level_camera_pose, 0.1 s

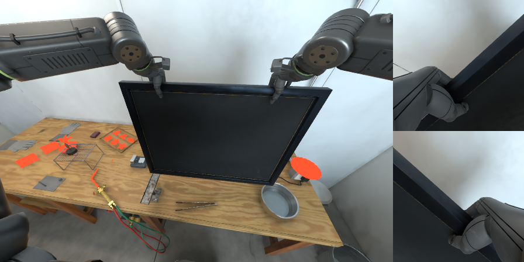R 242 207 391, 0 100 7, 11 -7 99, 4, tips 12 27 104, 18 44 105, 1 44 104, -10 45 102, -23 48 92. L -124 209 433, 0 100 7, -11 7 -99, 4, tips 13 -30 103, 18 -46 105, 5 -47 104, -11 -47 102, -23 -71 92. Base. Head 9 41. Camera 1604, 0 67 75, 100 0 0
R561552348500600507511493599004t500500500i500500500m500500500r500500500l500500500 L469552358500600507489507401004t500500500i500500500m500500500r500500500l500500500 B500500500 E500500

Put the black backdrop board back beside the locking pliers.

R560550347501600507512493599000t503532486i498480489m503487492r501494497l502494498 L468551357500600507490507401000t503472486i498521489m499511494r501509495l501499500 B513492500 E499500
